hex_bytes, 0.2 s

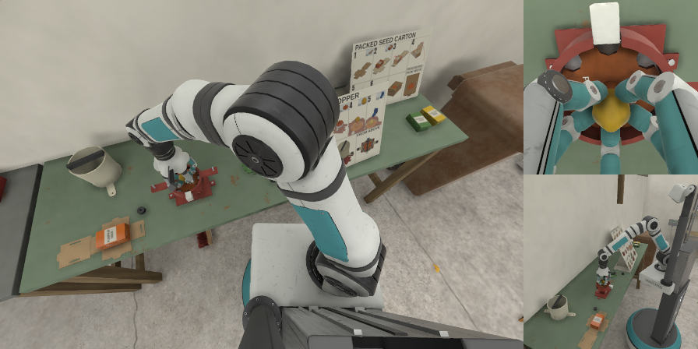R -275 624 335, 1 100 1, -80 0 60, 24, tips 0 -19 145, 18 -6 145, 12 17 145, -13 17 146, -19 -5 145. Base. Camera 1581, 0 87 49, 100 0 0

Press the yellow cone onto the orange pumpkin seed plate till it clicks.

8047FD844800800800D3B80D80C7E78008008008197F87FE7E97F37FE7F381A80B800800800
